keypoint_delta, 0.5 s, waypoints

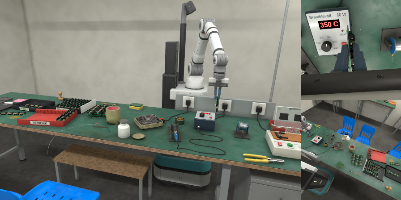R 407 373 1258, 0 100 -1, 95 0 -30, 8. Base. Camera 569, 0 30 95, 100 0 0

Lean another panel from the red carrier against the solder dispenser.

R499500500508499498493499503 B550500502
